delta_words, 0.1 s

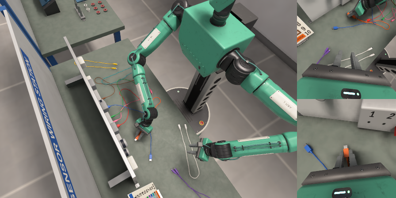R -29 1190 362, -36 82 -44, -78 0 63, 16. L 271 1033 246, -54 81 21, 37 0 93, 28. Base. Camera 1216, 3 88 48, 100 -3 0

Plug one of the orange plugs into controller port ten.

R right 4 up 34 away 9 tipaway 0 close 16 L right 0 B500500500
